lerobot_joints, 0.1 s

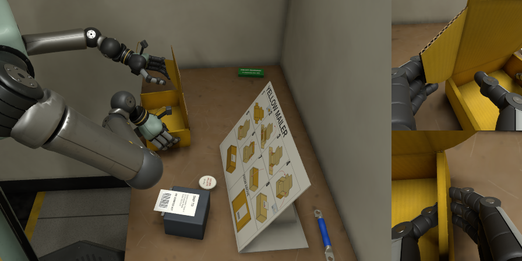R joints 41 10 -98 94 58 -97 143, 486 12 39, 57 -19 -80, -29 -96 2, 3, tips 0 -24 143, 23 -3 144, 0 -4 145, -23 -4 144. L joints -1 45 -6 97 -42 9 126, 576 249 140, 63 -69 -35, -73 -68 3, 54, tips 0 35 145, 23 -33 147, 0 -37 147, -23 -35 147. Torso joints 817. Base. Camera 124 -895 942, 34 67 -66, 89 -46 -2
{"right_j1.pos": 40.9, "right_j2.pos": 10.3, "right_j3.pos": -98.3, "right_j4.pos": 93.6, "right_j5.pos": 57.5, "right_j6.pos": -96.7, "right_j7.pos": 143.0, "right_grip.pos": 2, "right_thumb_x.pos": 0.0, "right_thumb_y.pos": -24.5, "right_thumb_z.pos": 143.4, "right_index_x.pos": 23.0, "right_index_y.pos": -3.3, "right_index_z.pos": 144.4, "right_middle_x.pos": 0.0, "right_middle_y.pos": -3.8, "right_middle_z.pos": 144.5, "right_ring_x.pos": -23.0, "right_ring_y.pos": -4.2, "right_ring_z.pos": 144.1, "left_j1.pos": -1.0, "left_j2.pos": 45.1, "left_j3.pos": -6.2, "left_j4.pos": 97.0, "left_j5.pos": -41.7, "left_j6.pos": 9.3, "left_j7.pos": 125.8, "left_grip.pos": 43, "left_thumb_x.pos": 0.0, "left_thumb_y.pos": 34.9, "left_thumb_z.pos": 144.9, "left_index_x.pos": 23.0, "left_index_y.pos": -32.7, "left_index_z.pos": 146.6, "left_middle_x.pos": 0.0, "left_middle_y.pos": -36.6, "left_middle_z.pos": 147.2, "left_ring_x.pos": -23.0, "left_ring_y.pos": -35.1, "left_ring_z.pos": 146.6, "t1.pos": 816.5, "forward.pos": 0.0, "left.pos": 0.0, "turn_left.pos": 0.0}

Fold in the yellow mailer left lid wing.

{"right_j1.pos": 39.4, "right_j2.pos": 9.9, "right_j3.pos": -97.2, "right_j4.pos": 92.1, "right_j5.pos": 56.9, "right_j6.pos": -95.8, "right_j7.pos": 141.9, "right_grip.pos": 0, "right_thumb_x.pos": 0.0, "right_thumb_y.pos": 6.1, "right_thumb_z.pos": 129.5, "right_index_x.pos": 23.0, "right_index_y.pos": -17.7, "right_index_z.pos": 136.4, "right_middle_x.pos": 0.0, "right_middle_y.pos": -18.9, "right_middle_z.pos": 135.8, "right_ring_x.pos": -23.0, "right_ring_y.pos": -18.4, "right_ring_z.pos": 135.8, "left_j1.pos": -8.0, "left_j2.pos": 41.2, "left_j3.pos": -3.9, "left_j4.pos": 105.6, "left_j5.pos": -35.5, "left_j6.pos": 0.2, "left_j7.pos": 127.1, "left_grip.pos": 31, "left_thumb_x.pos": 0.0, "left_thumb_y.pos": 35.3, "left_thumb_z.pos": 145.2, "left_index_x.pos": 23.0, "left_index_y.pos": -32.7, "left_index_z.pos": 146.9, "left_middle_x.pos": 0.0, "left_middle_y.pos": -31.6, "left_middle_z.pos": 146.2, "left_ring_x.pos": -23.0, "left_ring_y.pos": -32.7, "left_ring_z.pos": 146.7, "t1.pos": 815.7, "forward.pos": -0.1, "left.pos": 0.0, "turn_left.pos": 0.0}
